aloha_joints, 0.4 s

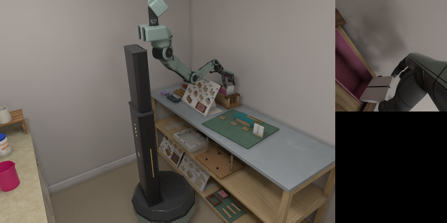R joints -22 42 59 -37 -73 12, 803 156 198, 3 -49 -87, 100 4 1, 49, tips 20 10 149, 19 102 150, 8 54 76, -14 51 68. Torso joints 792. Base. Camera -575 -1562 1080, 35 81 -47, 91 -42 -5
[-0.391, 0.734, 1.025, -0.645, -1.268, 0.216, 0.42, 0.020, 0.010, 0.149, 0.019, 0.102, 0.150, 0.008, 0.054, 0.076, -0.014, 0.051, 0.068, 0.792, 0.000, 0.000, 0.000]

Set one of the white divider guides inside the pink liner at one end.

[-0.392, 0.733, 1.013, -0.648, -1.256, 0.226, 0.29, 0.021, 0.027, 0.148, 0.021, 0.086, 0.149, 0.008, 0.053, 0.077, -0.014, 0.051, 0.068, 0.792, 0.000, 0.000, 0.000]
